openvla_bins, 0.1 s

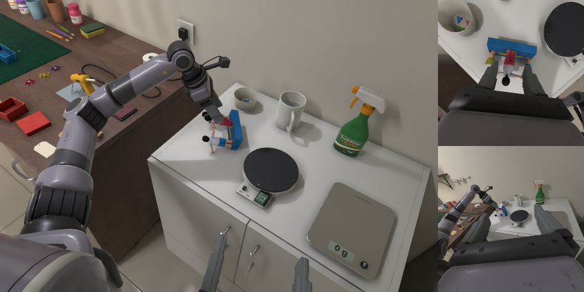R 52 144 367, 24 -65 72, 96 24 -11, 94. L -5 -105 866, 43 57 70, 7 75 -66, 52. Camera 683, 4 -67 -74

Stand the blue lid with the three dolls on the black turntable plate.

128 128 128 128 128 128 255 129 129 129 127 128 128 141
